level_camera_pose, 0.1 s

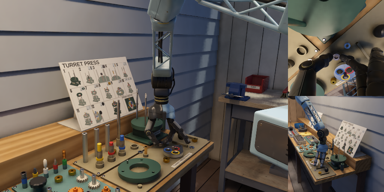R 81 455 1029, 1 100 1, 99 -1 15, 17, tips 0 -21 175, 30 111 168, 0 20 177, -30 115 165. Camera 488, 0 24 97, 100 -2 0
R520614507501600501599499515017t500500500i500500500m500500500r500500500

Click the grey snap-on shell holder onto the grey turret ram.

R520604507501600501599498515003t500521491i500498501m500468484r500492505
